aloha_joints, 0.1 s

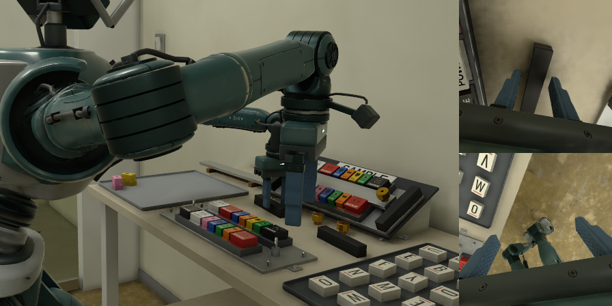R joints 127 75 -112 116 -75 99 72, 370 -345 212, 0 0 -100, -52 -86 0, 110. L joints 76 41 -81 75 -100 88 -46, 549 273 29, -1 1 -100, -98 -19 1, 41. Torso joints 319. Base. Camera 79 -1062 435, 24 95 -19, 97 -24 3
[1.326, 0.715, -1.416, 1.305, -1.751, 1.534, -0.796, 0.37, 2.223, 1.307, -1.949, 2.031, -1.314, 1.723, 1.256, 1.00, 0.319, 0.000, 0.000, 0.000]

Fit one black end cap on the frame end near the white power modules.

[1.310, 0.711, -1.421, 1.296, -1.759, 1.515, -0.798, 0.37, 2.223, 1.307, -1.948, 2.032, -1.314, 1.723, 1.256, 1.00, 0.319, 0.000, 0.000, 0.000]
